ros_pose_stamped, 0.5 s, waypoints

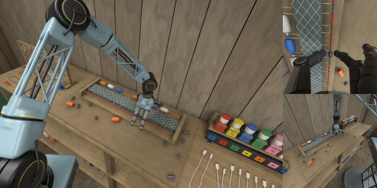R 571 -399 120, 3 -2 -100, -88 48 -4, 22, tips 0 -23 175, 30 106 170, 0 22 177, -30 105 171. Base. Camera -111 -324 878, 76 -4 -65, 1 -100 7
pose: {position: {x: 0.5712, y: -0.3992, z: 0.1195}, orientation: {x: -0.510, y: 0.860, z: -0.015, w: 0.009}}
gripper: {position: 0.0223}
thumb: {thumb_x: 0.0000, thumb_y: -0.0234, thumb_z: 0.1750}
index: {index_x: 0.0303, index_y: 0.1060, index_z: 0.1703}
middle: {middle_x: 0.0000, middle_y: 0.0222, middle_z: 0.1772}
ring: {ring_x: -0.0303, ring_y: 0.1052, ring_z: 0.1710}
base: {forward: 0.0000, left: 0.0000, turn_left: 0.000}

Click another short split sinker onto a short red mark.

pose: {position: {x: 0.5096, y: -0.5353, z: 0.1324}, orientation: {x: -0.540, y: 0.842, z: -0.003, w: 0.006}}
gripper: {position: 0.0663}
thumb: {thumb_x: 0.0000, thumb_y: -0.0464, thumb_z: 0.1759}
index: {index_x: 0.0303, index_y: 0.1248, index_z: 0.1576}
middle: {middle_x: 0.0000, middle_y: 0.0444, middle_z: 0.1781}
ring: {ring_x: -0.0303, ring_y: 0.1245, ring_z: 0.1571}
